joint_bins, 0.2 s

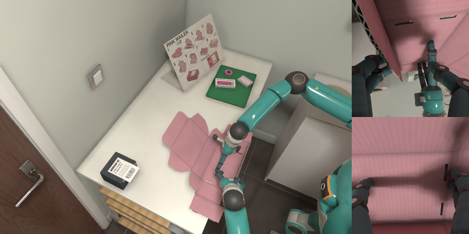R joints 116 42 -103 88 -87 62 -21, 556 -66 817, 14 -1 -99, 2 -100 1, 126, tips 0 -75 145, 12 74 147, -12 75 146. L joints 65 58 -43 113 -97 57 52, 491 49 868, 17 -68 -72, 97 -1 24, 60, tips 0 38 146, 12 -41 147, -12 -36 147. Torso joints 420. Base. Camera 488 572 1880, 28 -55 -78, -89 -45 0

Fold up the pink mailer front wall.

127 127 128 127 128 128 128 238 128 128 128 128 128 128 128 128 128 131 124 126 110 146 129 113 90 128 128 128 128 129 128 128 128 128 129 128 128 128
